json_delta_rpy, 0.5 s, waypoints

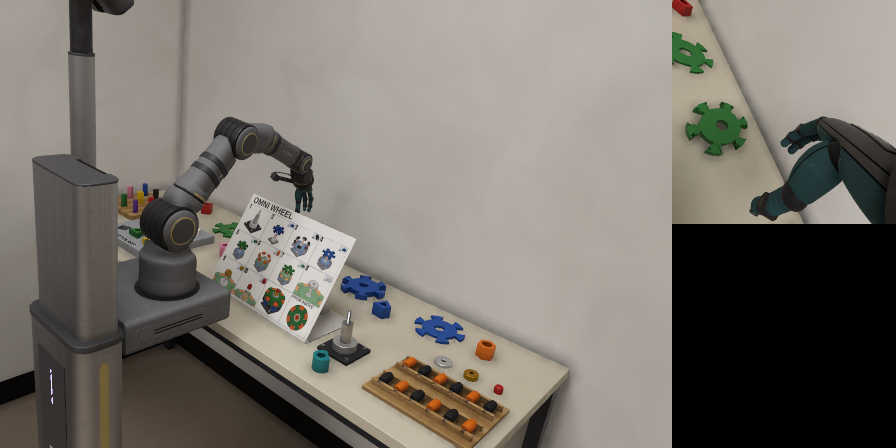R 630 120 1009, 1 -2 -100, 91 41 0, 66, tips 13 0 104, 18 78 105, 3 79 105. Base. Camera -659 -1061 1597, 74 59 -33, 66 -74 13

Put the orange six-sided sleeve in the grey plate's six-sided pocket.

{"arm": {"position": {"x": 27.8, "y": -84.3, "z": -37.7}, "rotation": {"roll": 0.7, "pitch": 0.5, "yaw": -11.5}, "thumb": {"thumb_x": 0.1, "thumb_y": 0.0, "thumb_z": 0.0}, "index": {"index_x": -0.1, "index_y": -0.5, "index_z": -0.1}, "middle": {"middle_x": 0.0, "middle_y": 0.2, "middle_z": 0.0}}, "base": {"forward": -0.1, "left": 0.6, "turn_left": 0.0}}
